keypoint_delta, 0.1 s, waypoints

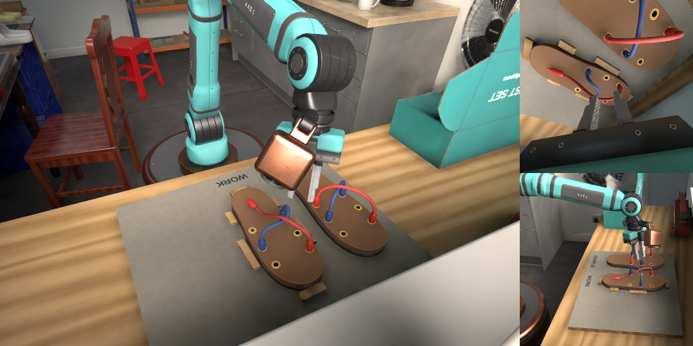R 76 397 444, -8 97 -24, 96 1 -27, 26. Camera 533, 0 62 78, 100 0 0

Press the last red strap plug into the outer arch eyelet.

R439516499516508547518506588
